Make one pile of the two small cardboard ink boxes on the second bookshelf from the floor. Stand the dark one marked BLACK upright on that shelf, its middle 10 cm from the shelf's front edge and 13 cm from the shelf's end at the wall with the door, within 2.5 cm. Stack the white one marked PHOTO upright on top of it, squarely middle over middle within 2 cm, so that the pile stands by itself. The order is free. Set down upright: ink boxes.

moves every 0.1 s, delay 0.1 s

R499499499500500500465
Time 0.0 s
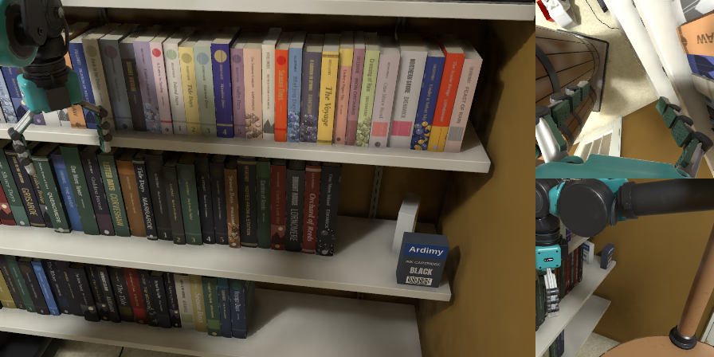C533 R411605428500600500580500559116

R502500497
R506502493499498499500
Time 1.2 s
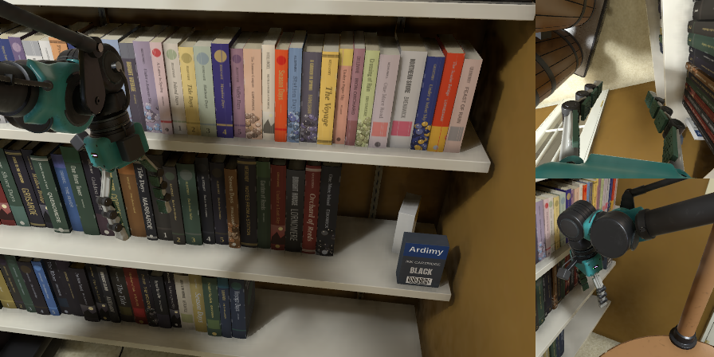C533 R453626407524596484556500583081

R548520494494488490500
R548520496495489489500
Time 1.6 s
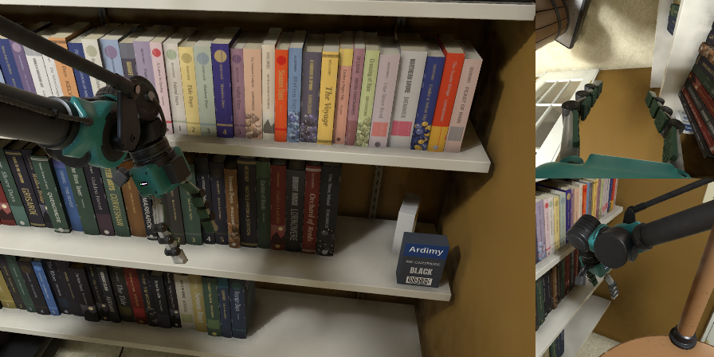C533 R475635405541589482540500592081

R549519502496489489500
R550518502497489489500
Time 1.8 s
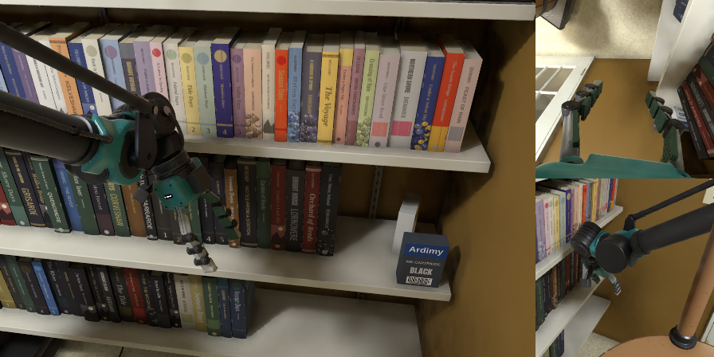C533 R483639405547586482535500594081

R550518504497489489500
R549518506497489489500
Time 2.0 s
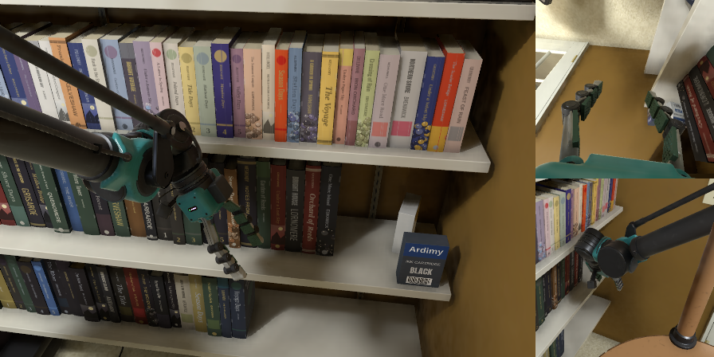C533 R497644406557581485525500597081

R548517509498490489500
R549516510499490489500
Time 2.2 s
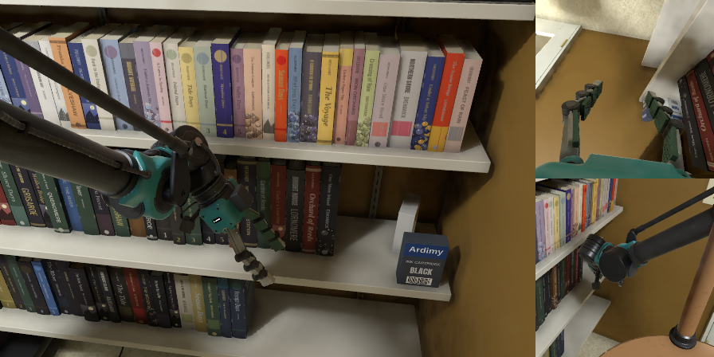C533 R506647408562577487519500598081

R549516513499491489500
R548516515499491489500
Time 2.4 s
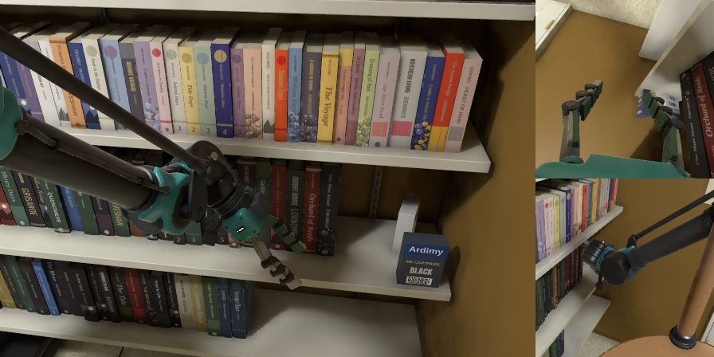C533 R517651410569572491512500599081

R547515518499492489500
R547514520500493490500
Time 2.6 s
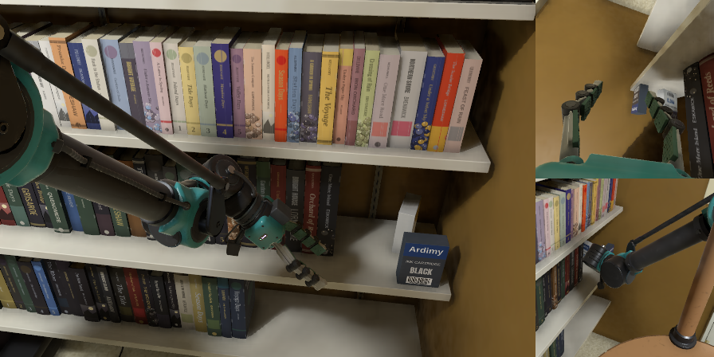C533 R527655414575566495506501600081

R547512521501494491500
R546510521501495492500
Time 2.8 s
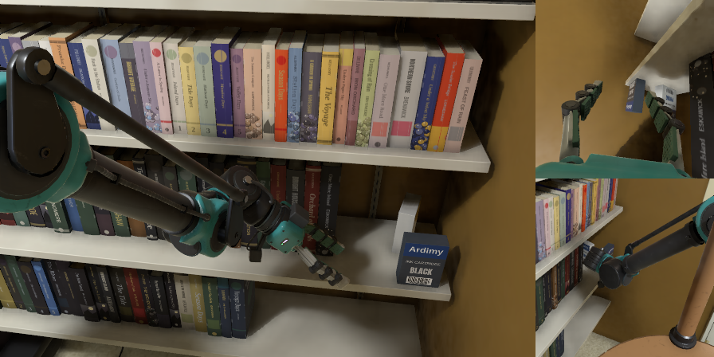C533 R541659420580560499501500600081

R542507519500497494500
R537504516500498495500
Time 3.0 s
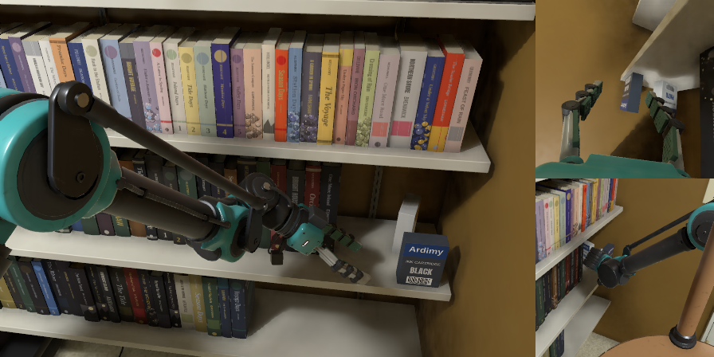C533 R548660423581558500500501600081

R528502511501499496500
R518500507
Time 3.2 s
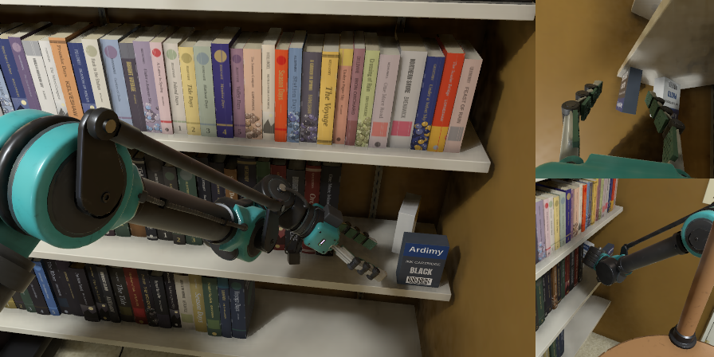C533 R555661425583556500499501600081

R509499505
R503498502500500499500
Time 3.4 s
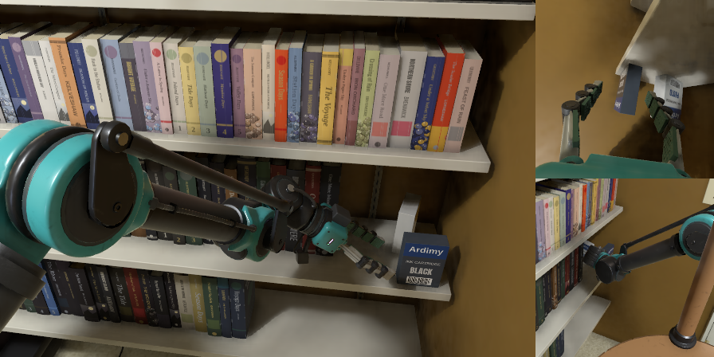C533 R557661426583555500499500600081

hold
hold
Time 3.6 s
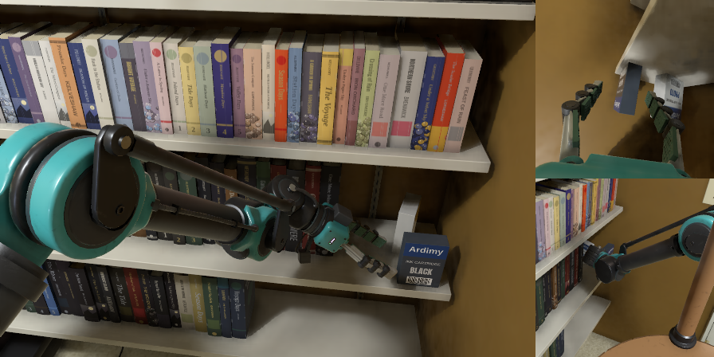C533 R557661426584555500499500600081

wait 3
R499497500
hold
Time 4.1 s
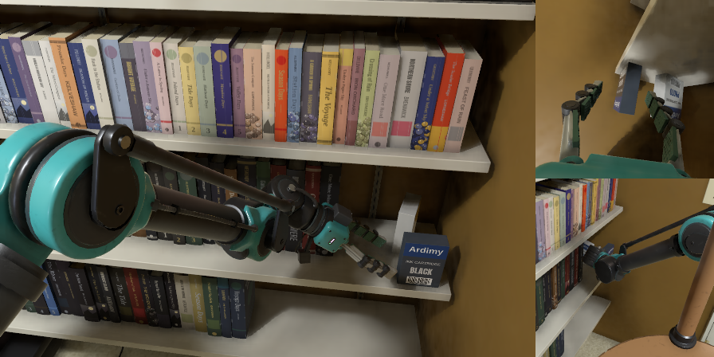C533 R557661427584555500499500600081

hold
R499499500500500500496
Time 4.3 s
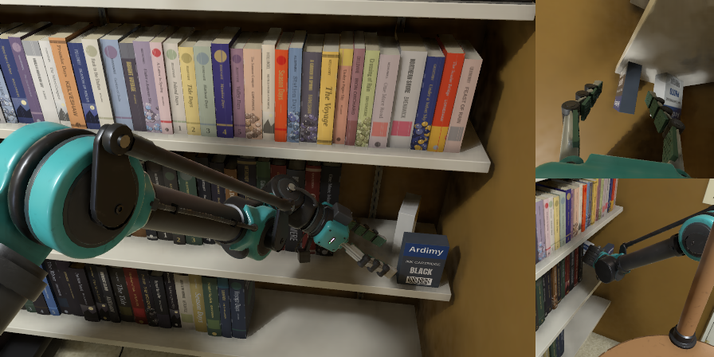C533 R557661427584555500499500600081

R502500503
R507502505500499499500
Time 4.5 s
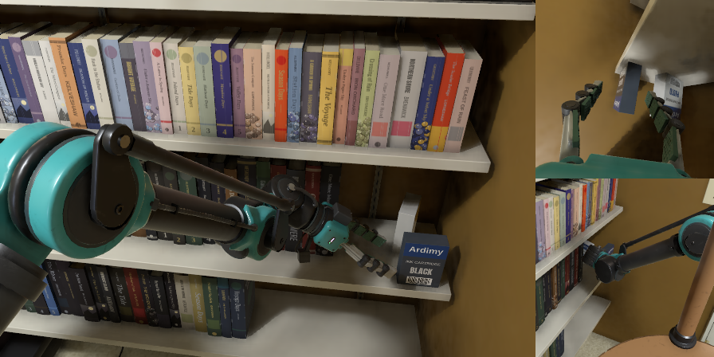C533 R558661428584555500499500600081

R516503506
R522502507501501499500
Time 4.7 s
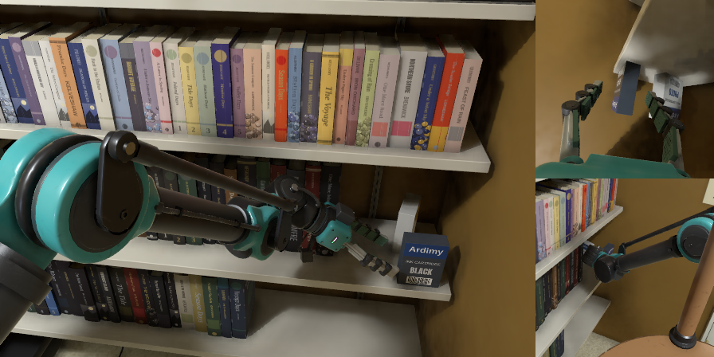C533 R561662429584554501499501600077

R525501504501502499500
R524502501500502499500
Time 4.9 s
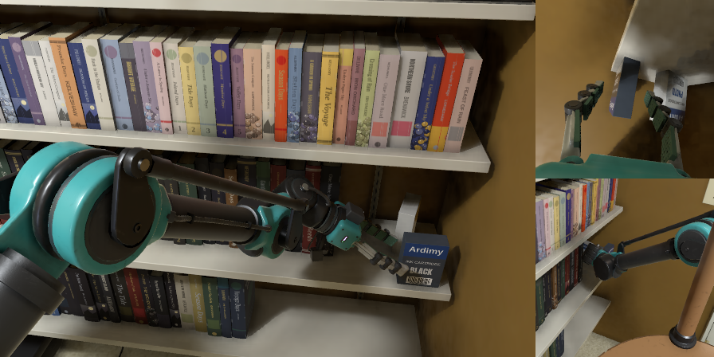C533 R568663430584554499501500600077

R518501500
R511500500500501500460
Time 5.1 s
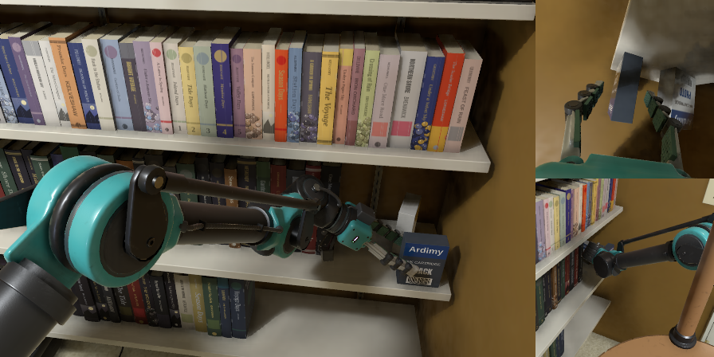C533 R571663430584554498502500600077

R506500500500500500460
R502500500500500499460
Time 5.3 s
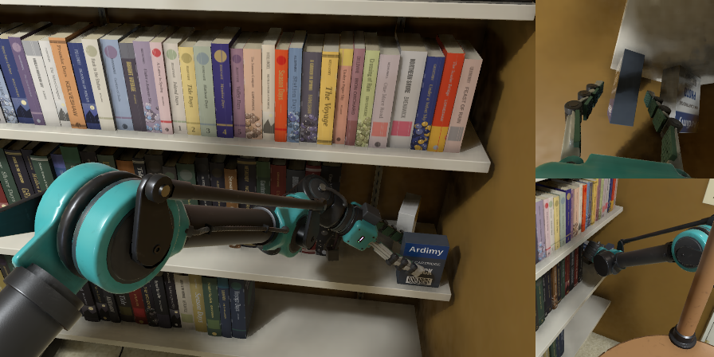C533 R573664430584554498502500600077

R500499499
R499498500500500500460
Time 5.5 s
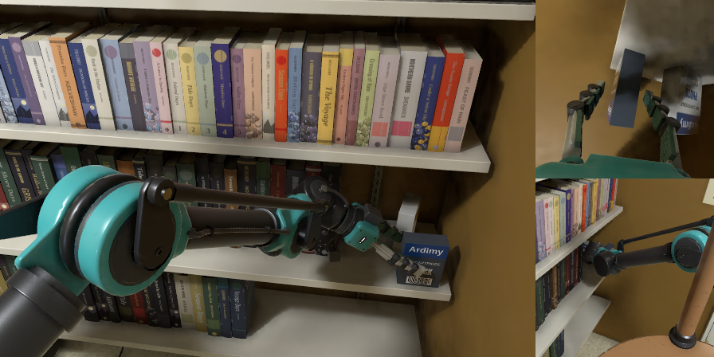C533 R573664430584553498502500600057

R499498500501500500466
hold
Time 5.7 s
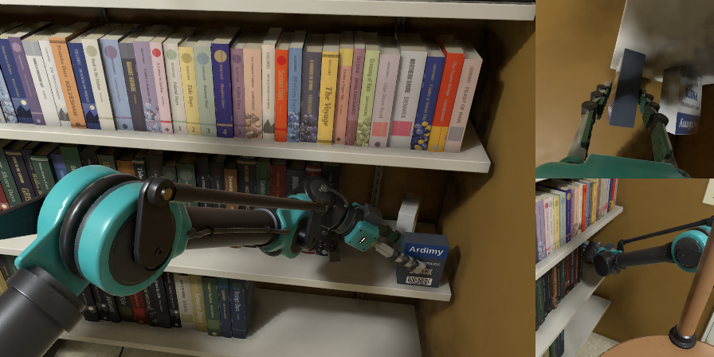C533 R573664430584554498502500600037

R500499499500500500500
hold
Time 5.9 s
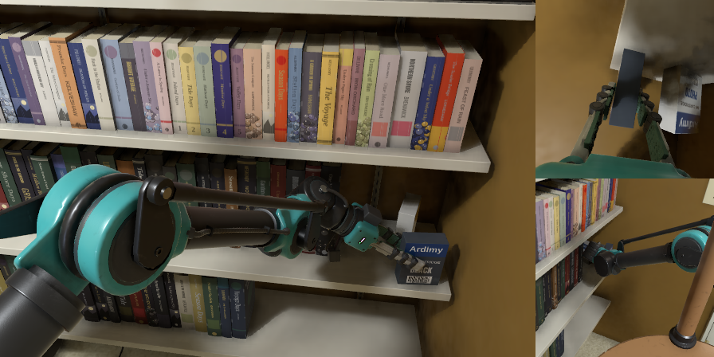C533 R573664430584553498502500600034

hold
R499499500
R499499500500500500495
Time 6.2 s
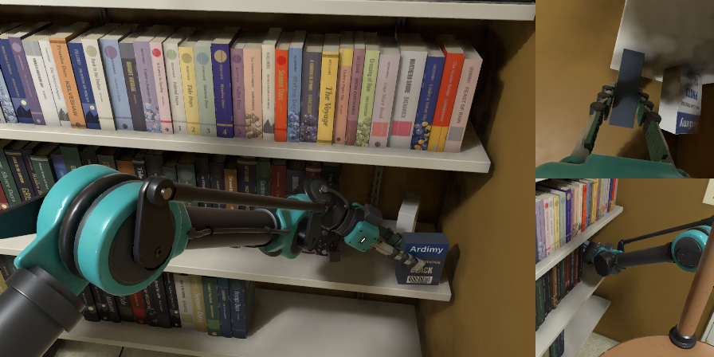C533 R573664430584553498502500600034

hold
R499498500
R498493501500498500500
R496488502500495500500
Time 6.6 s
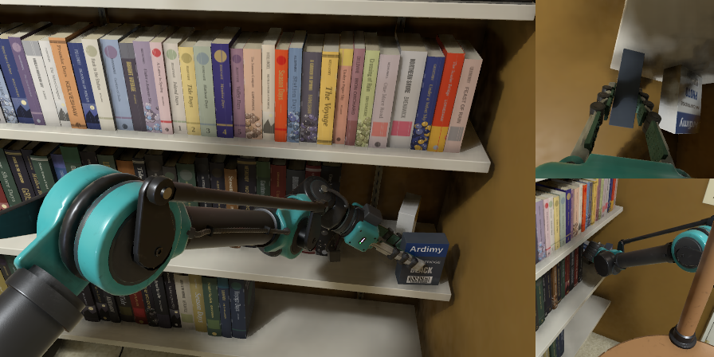C533 R573663430584554499501500600034

R491486503500489500500
R486487504500484500500
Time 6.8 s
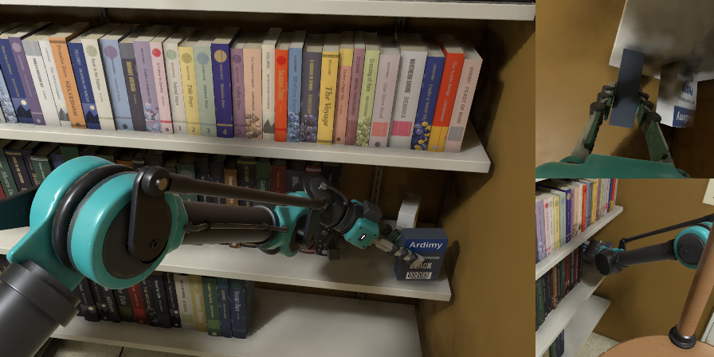C533 R570660431584554508490500600034

R484489503500482500500
R483491501500482500500
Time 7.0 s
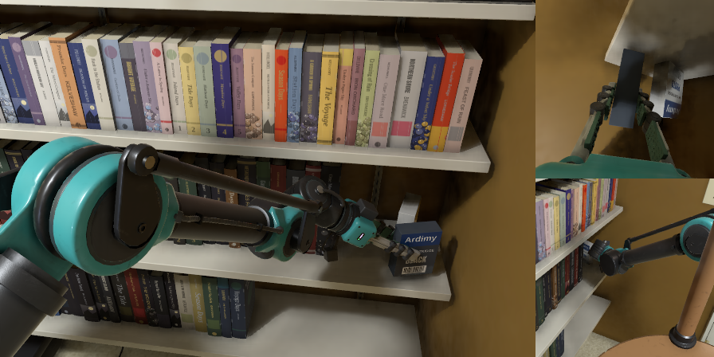C533 R567658432582553520476500597034

R482493499500482500500
R483494499500481500500
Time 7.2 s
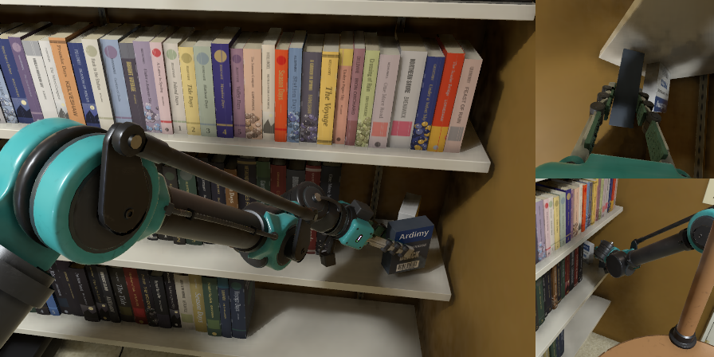C533 R563657432580553528467500594034

R484495499500481501500
R485496499500481501500
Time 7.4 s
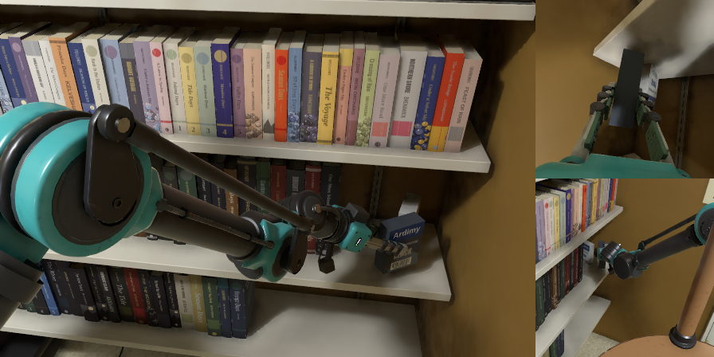C533 R560656432575554539453500588034

R487497499500481500500
R489497500500482500500
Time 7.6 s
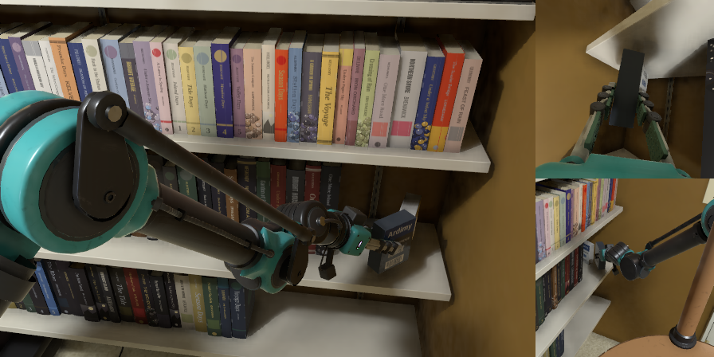C533 R557656431568553550441500581034

R490497500500482501500
R492498500500481501500
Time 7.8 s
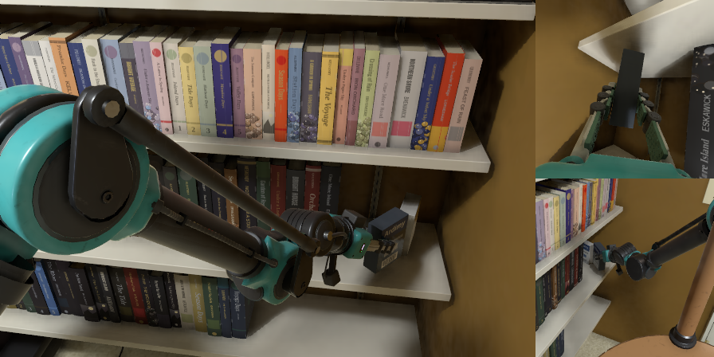C533 R554655432559554560428500570034

R493498500501481500500
R495498501501481500500
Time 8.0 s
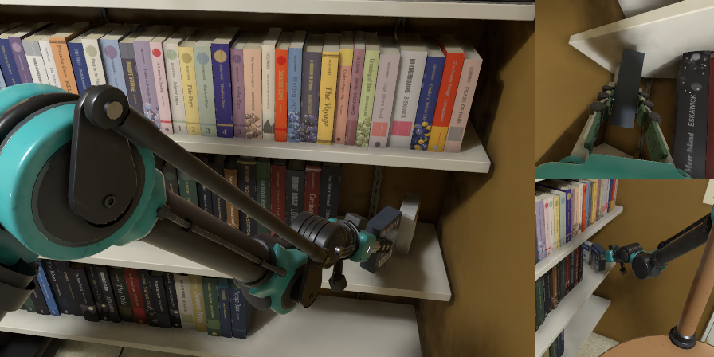C533 R553655432552554566421500562034

R497499501500481500500
R499500502500481500500
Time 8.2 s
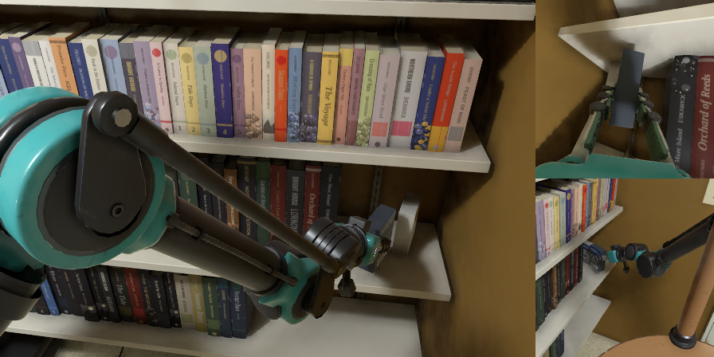C533 R553655432542554573413500550034

R500501504500481501500
R501502506500481501500
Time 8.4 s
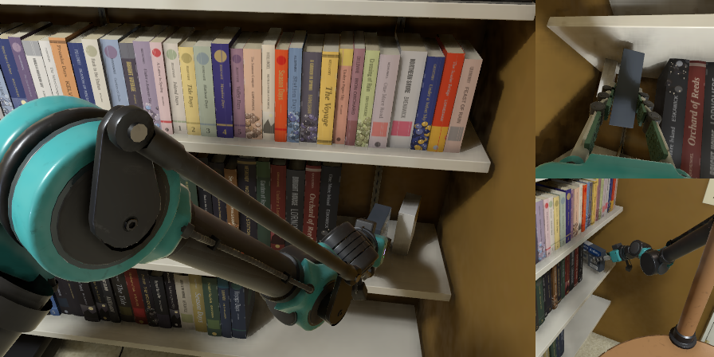C533 R553656433531554578407500537034

R505503509501481500500
R509504510501482500500
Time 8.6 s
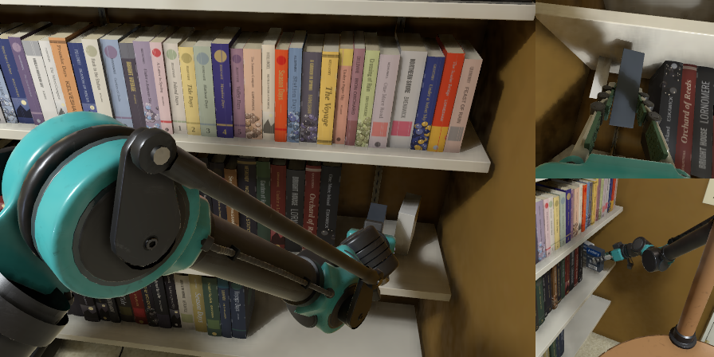C533 R554657435517554583402500520034

R510505508500486500500
R509504506500491500500
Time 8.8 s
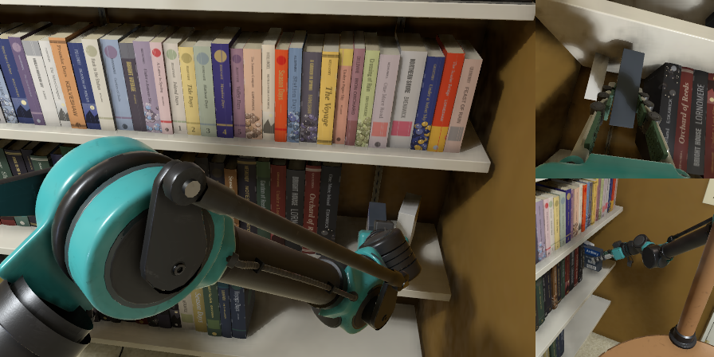C533 R556658437509554584401500511034

R506501503501495500500
hold
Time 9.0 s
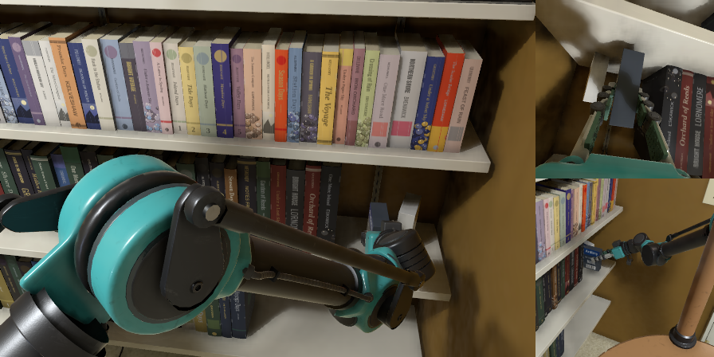C533 R557659438507553584400500508034

R500499500500500500500
hold
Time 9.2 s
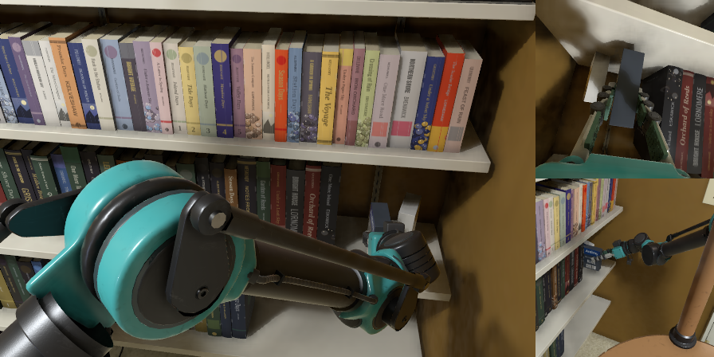C533 R558659438507553584400500508034

R499498500
R499498501500499500500
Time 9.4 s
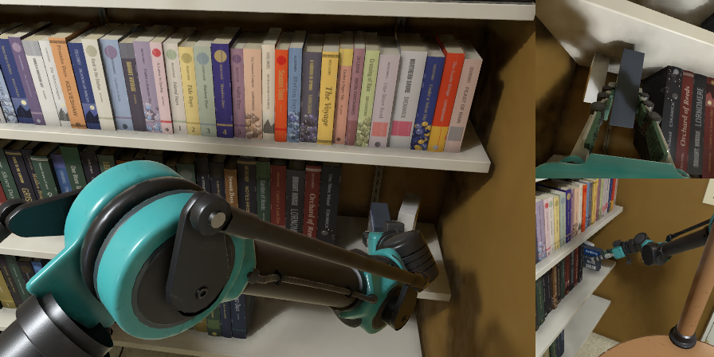C533 R558659438507553584400500508034

R501499503500497500500
R506503504500496500500
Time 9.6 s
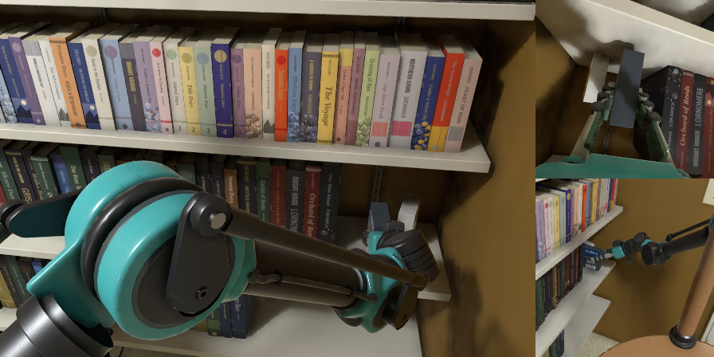C533 R558659438504554584400500505034

R510506504500496500500
R510506503501497500500
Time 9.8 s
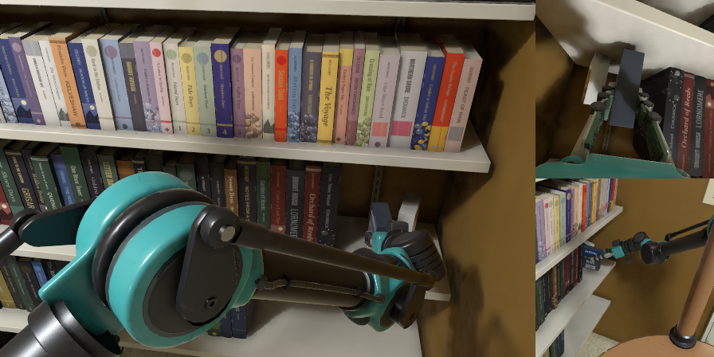C533 R560660439502554584400500503034

R507506502
R504505501
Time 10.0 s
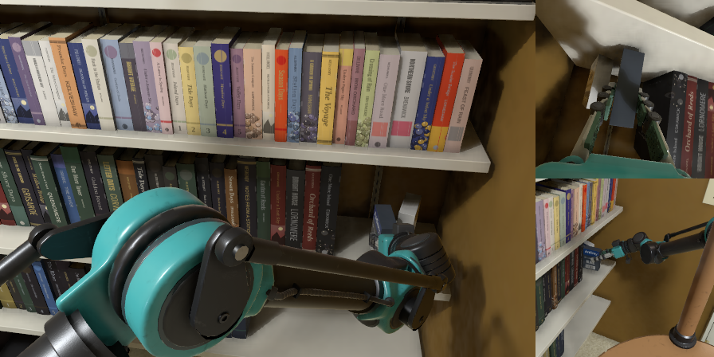C533 R562662440501553585400500502034

R501504501
R500502500
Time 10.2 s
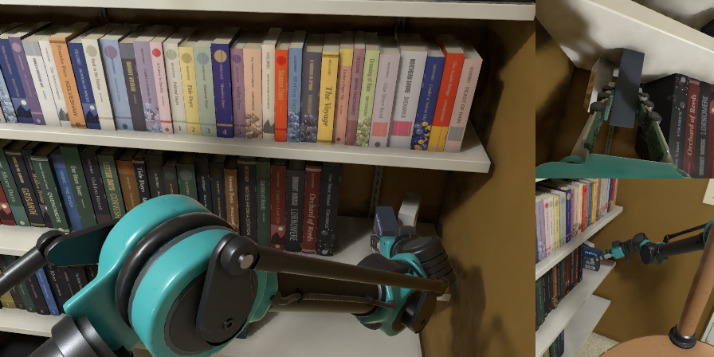C533 R563664440501553585400500502034

R499500500499499500536
hold
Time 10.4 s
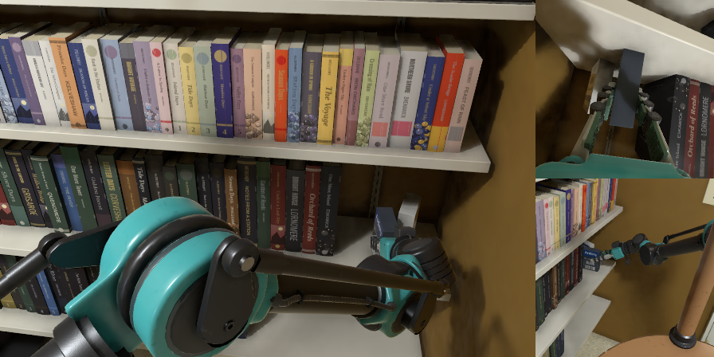C533 R563664440501553585400500501034

R499500499
hold
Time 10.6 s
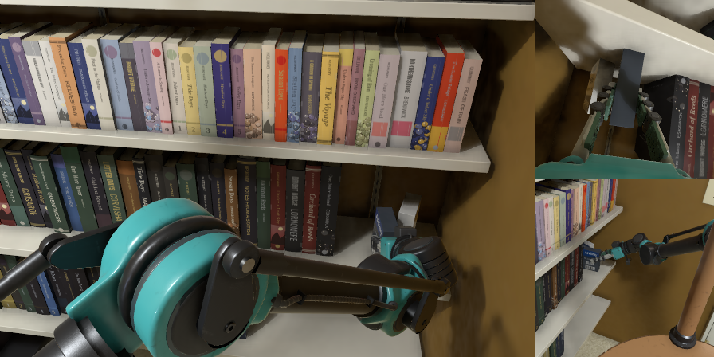C533 R563664440501554584400500501044

hold
hold
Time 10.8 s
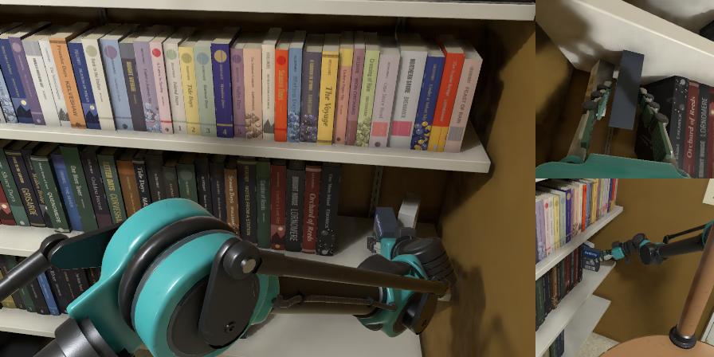C533 R563664440501554584400500501063

hold
hold
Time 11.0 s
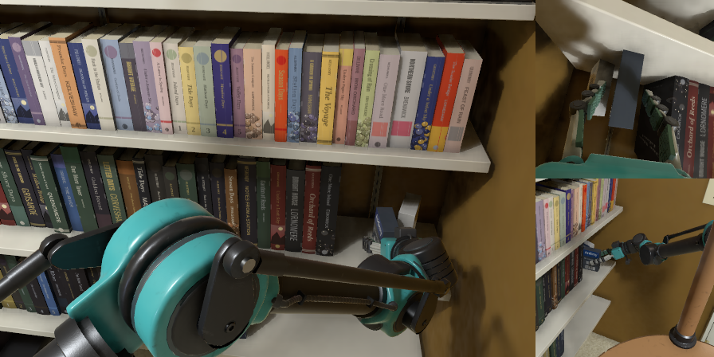C533 R563664440501554584400500501070

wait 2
R499493498501502500500
R499487496502503500500
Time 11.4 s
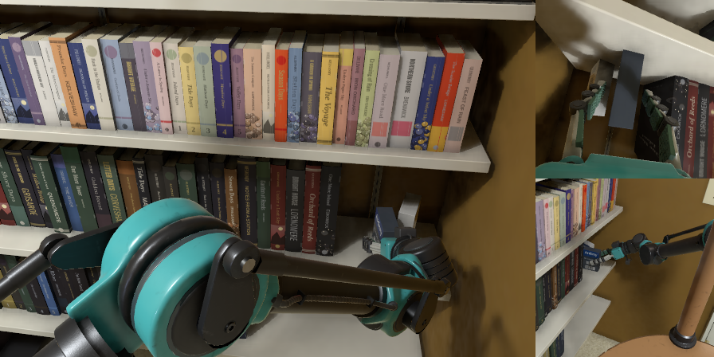C533 R563664440501554584400500501070

R499478494503505499500
R499470493504507499500
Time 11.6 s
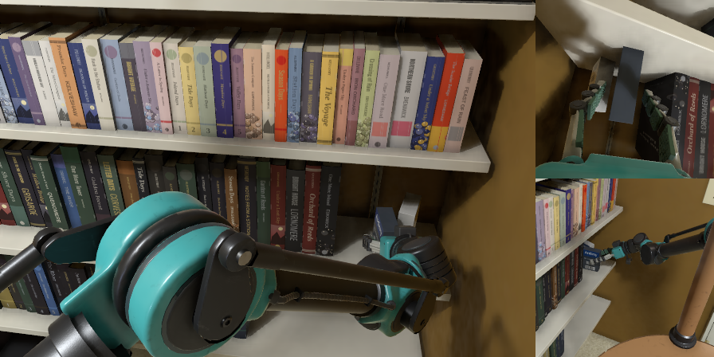C533 R563660439503552585400500504070

R498465495505509499500
R499464498506510499500
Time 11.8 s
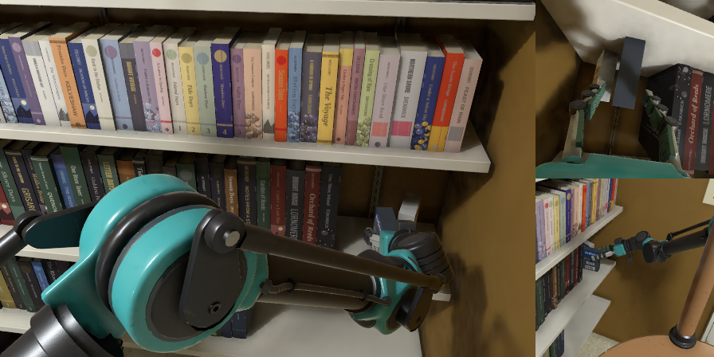C533 R562653437509549587401500510070

R501467503506511499500
R504473508506512499500
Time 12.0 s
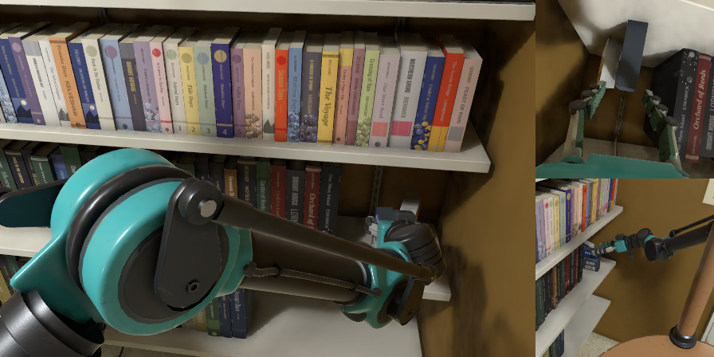C533 R563646437516545588402500518070

R511483513505514498500
R518491516504516498500
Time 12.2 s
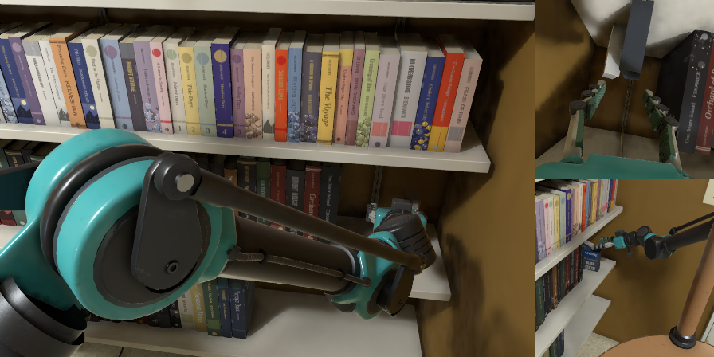C533 R564641439525541587404500528070

R520497521503516499500
R518501522502514499500
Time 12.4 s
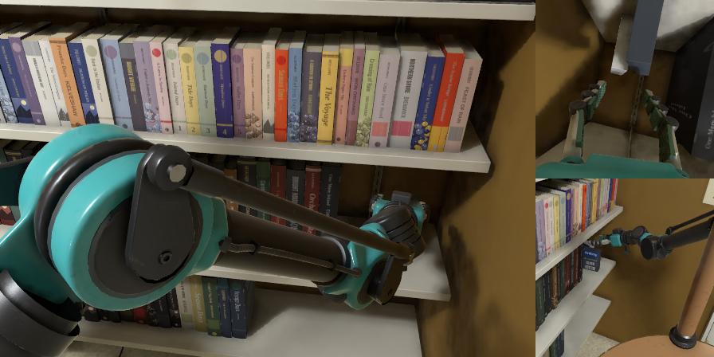C533 R570640445538539584409499542070

R512503518501511499500
R507502511500507499500
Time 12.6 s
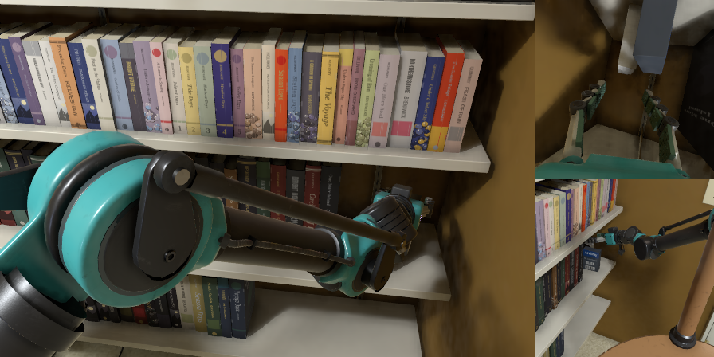C533 R572640448544538581412499548070

R503501505
R500500501500501500500
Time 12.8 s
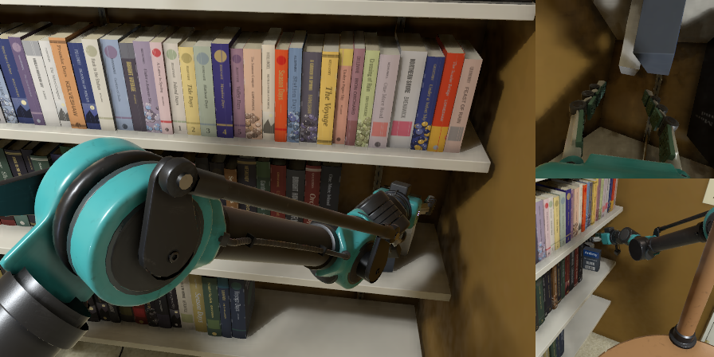C533 R574641450547538579414500551070

hold
hold
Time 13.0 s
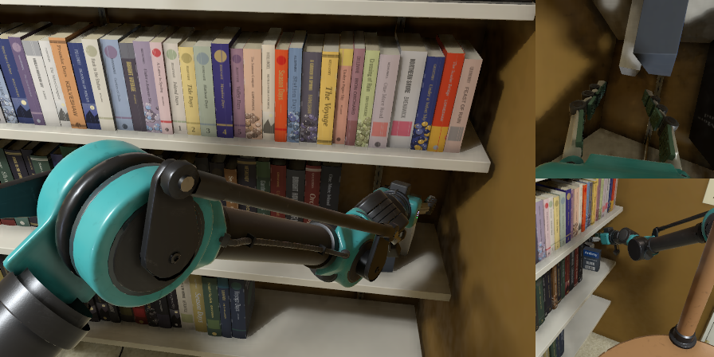C533 R574641450548538579414500552070

R501499503500502500500
R503500507500503500500
